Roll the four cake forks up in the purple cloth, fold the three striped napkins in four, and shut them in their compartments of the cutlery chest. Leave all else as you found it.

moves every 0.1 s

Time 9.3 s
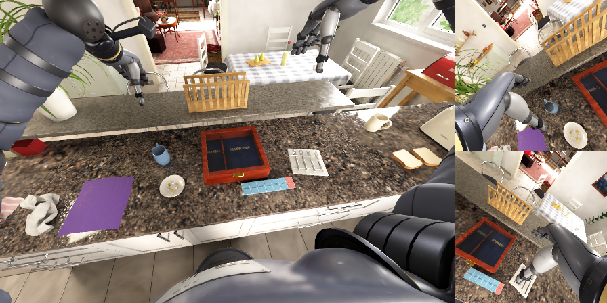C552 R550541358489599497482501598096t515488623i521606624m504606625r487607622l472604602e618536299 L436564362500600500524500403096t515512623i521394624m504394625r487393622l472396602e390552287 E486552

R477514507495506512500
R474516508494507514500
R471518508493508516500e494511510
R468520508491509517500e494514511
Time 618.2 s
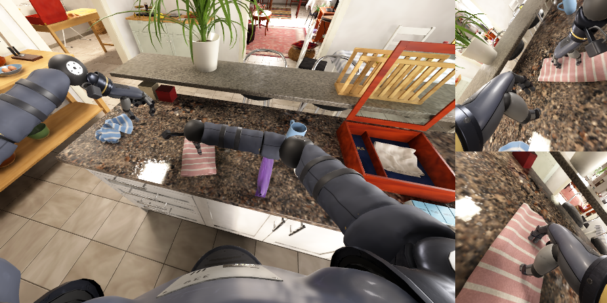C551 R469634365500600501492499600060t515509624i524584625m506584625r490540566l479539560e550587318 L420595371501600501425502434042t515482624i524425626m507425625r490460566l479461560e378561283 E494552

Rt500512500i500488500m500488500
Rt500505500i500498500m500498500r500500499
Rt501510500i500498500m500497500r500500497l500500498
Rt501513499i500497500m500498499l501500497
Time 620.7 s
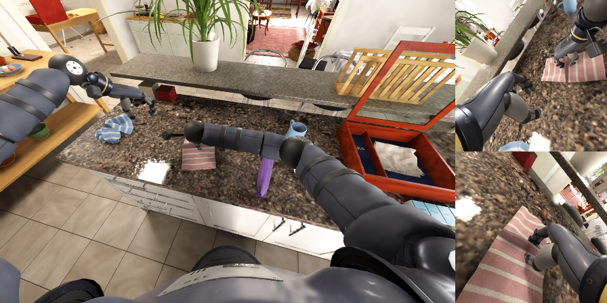C552 R469635365500600502492498600012t515536622i523563624m506564624r490542558l478541553e550587318 L420595371501600501425502434042t515482624i524425626m507425625r490460566l479461560e378561282 E494552

Rt501501500r500501498l500501498
R502508499t501502500i500499500m500499500r500501498l500501498
Ri500498500m500499500
Rt500502500m500499500
Rm500499500
Rt500501500m500499500
Rt500501500
hold
Ri500499500m500499500
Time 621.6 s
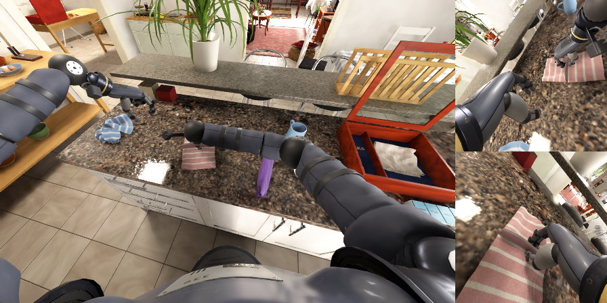C551 R469635365500600502492498600005t516539622i523559623m506560623r490543556l478542551e550587318 L420595371501600501425502434042t515482624i524425626m507425625r490460566l479461560e378561282 E494552

Rt500501500
hold
Ri500499501
hold
Rt500501500
Ri500499500m500499500
R501508499t500502500
Rt500504499i500498500m500498500
Rt501508497i499497499m500496499
Rt501509497i499496499
Rm500496499
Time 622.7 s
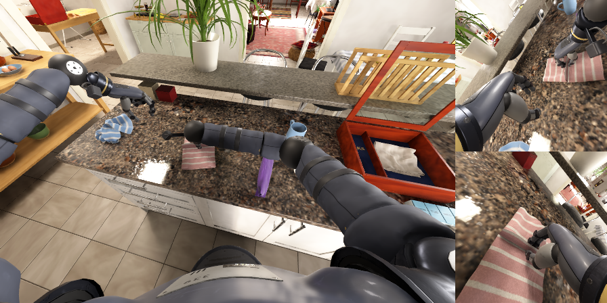C552 R469635365500600502492498600001t516541621i523557623m506557623r490543556l478542551e550587318 L420595371501600501425502434042t515482624i524425626m507425625r490460566l479461560e378561282 E494552

hold
R502507499i500496499
R501506499
R501504499t501508497i500495499
R501502499
R501499499
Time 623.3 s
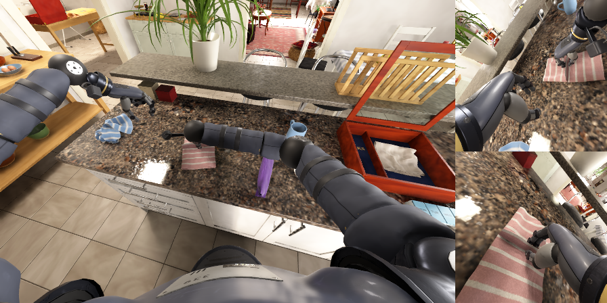C552 R469634365500600501492499600000t516541622i523556624m506557624r490543556l478542551e550587318 L420595371501600501425502434042t515482624i524425626m507425625r490460566l479461560e378561282 E494552

R501496499t501509497m499496498
R500492500i499495499
R500489500
R500486500m500495499
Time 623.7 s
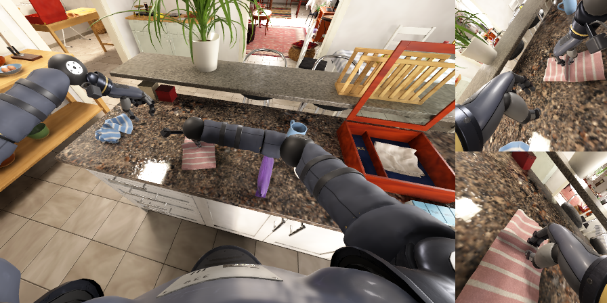C552 R469631365500600501492499600000t516542622i523556624m506557623r490543556l478542551e550586318 L420595371501600501425502434042t515482624i524425626m507425625r490460566l479461560e378560282 E494552

R500483500i499494498
R500480500t501510497
R500480500m500495498
R500487500t501511496i499494498
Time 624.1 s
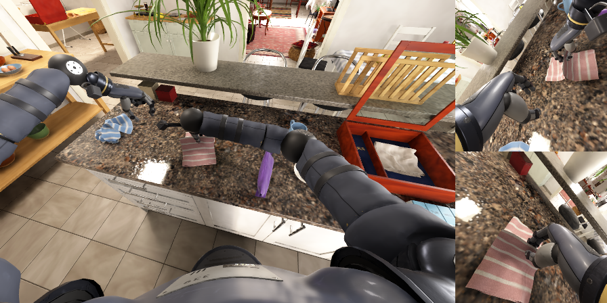C552 R469623365500600501492499600000t516541622i524556624m506557624r490543556l478542551e550582320 L420595371501600501425502434042t515482624i524425626m507425625r490460566l479461560e378560282 E494552

Rm500494497
Rt501511496
R501500500
hold
R500499500i498493498
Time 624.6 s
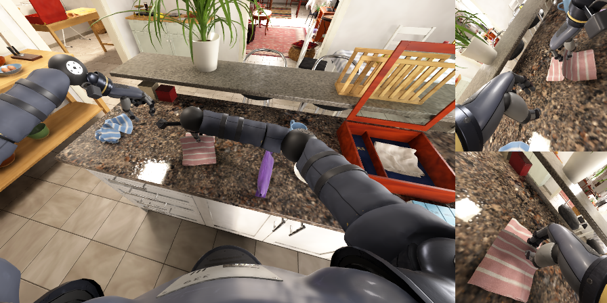C552 R469622365500600501492499600000t516542623i524556625m506557624r490543556l478542551e550582320 L420595371501600501425502434042t515482624i524425626m507425625r490460566l479461560e378560282 E494552

R500495499
R500490499
R500483498e501491503
R499478498i499493497e500487504
